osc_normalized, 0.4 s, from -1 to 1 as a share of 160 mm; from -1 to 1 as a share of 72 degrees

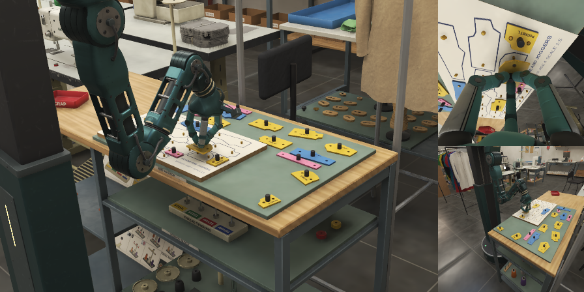R 386 67 71, -7 19 -98, -98 17 10, 7, tips 0 -12 152, 10 6 152, -10 6 152. Base. Camera -480 -1097 725, 56 71 -42, 77 -64 -5

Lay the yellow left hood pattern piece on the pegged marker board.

[0.001, -0.004, -0.051, -0.014, 0.000, 0.014, 1.00, 0.000, 0.000, 0.000, 0.000, 0.000, 0.000, -0.007, 0.000, 0.006, 0.000, 0.000, 0.000]
